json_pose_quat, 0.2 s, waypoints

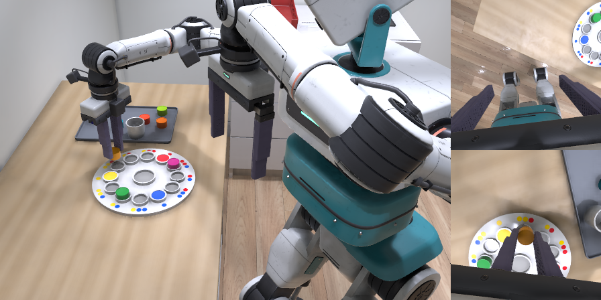R 414 -454 66, 0 -1 -100, -86 -50 0, 30. L 304 -30 302, 0 0 -100, 0 -100 0, 128. Base. Camera 660 530 790, -41 -69 -59, -87 50 2
{"right": {"position": [0.414, -0.454, 0.066], "rotation": [0.003, 0.867, -0.499, 0.004], "gripper": 0.030}, "left": {"position": [0.304, -0.030, 0.302], "rotation": [0.001, 1.000, 0.001, 0.000], "gripper": 0.128}, "base": [0.000, 0.000, 0.000]}

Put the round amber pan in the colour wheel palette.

{"right": {"position": [0.414, -0.446, 0.061], "rotation": [-0.002, 0.865, -0.502, 0.001], "gripper": 0.000}}
